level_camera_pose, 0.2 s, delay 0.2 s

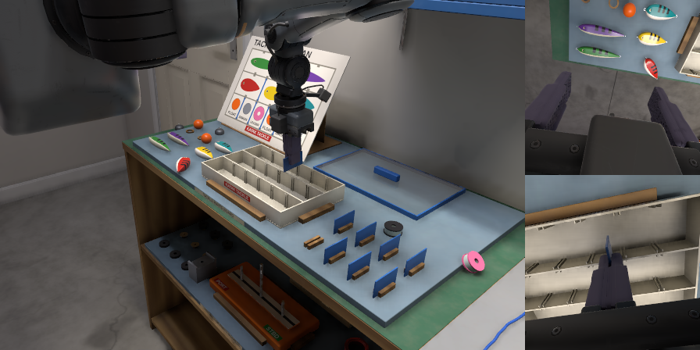R 73 414 916, 8 100 6, 63 0 -78, 1. L -238 221 1166, 0 100 0, 62 0 -78, 94. Base. Camera 510, 0 45 89, 100 -1 0
R518603479508600506563500422001 L441555542500600500562500422094 B500500500

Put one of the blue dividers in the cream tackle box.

R517604489510599508563500422000 L441555541500600500562500422094
